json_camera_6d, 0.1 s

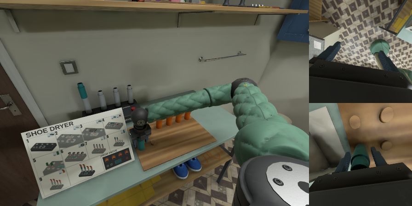R -81 232 778, -5 79 61, 90 -23 37, 59. L -835 165 -23, 0 84 54, 81 -31 49, 110. Base. Head -35 33. Camera 669, 0 -84 -54
{"right": {"position": [-0.081, 0.232, 0.778], "rotation": [-0.435, -0.568, 0.698, 0.899, -0.232, 0.371], "gripper": 0.059}, "left": {"position": [-0.835, 0.165, -0.023], "rotation": [-0.580, -0.442, 0.684, 0.814, -0.314, 0.488], "gripper": 0.110}, "base": [0.000, 0.000, 0.000], "head": [-0.619, 0.570]}

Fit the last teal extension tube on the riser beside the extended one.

{"right": {"position": [-0.081, 0.231, 0.778], "rotation": [-0.431, -0.572, 0.698, 0.901, -0.232, 0.366], "gripper": 0.059}, "left": {"position": [-0.835, 0.165, -0.023], "rotation": [-0.580, -0.442, 0.684, 0.814, -0.313, 0.489], "gripper": 0.110}, "base": [0.000, 0.000, 0.000], "head": [-0.618, 0.570]}
